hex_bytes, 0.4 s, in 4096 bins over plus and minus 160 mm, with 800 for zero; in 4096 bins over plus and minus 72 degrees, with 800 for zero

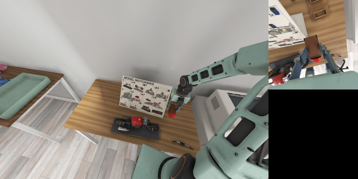R 287 624 353, 0 100 -1, 97 -1 -25, 50. Base. Camera 804, 0 76 65, 100 0 0

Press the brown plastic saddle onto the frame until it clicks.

6BE32E6977FA804A9EB4C800800800
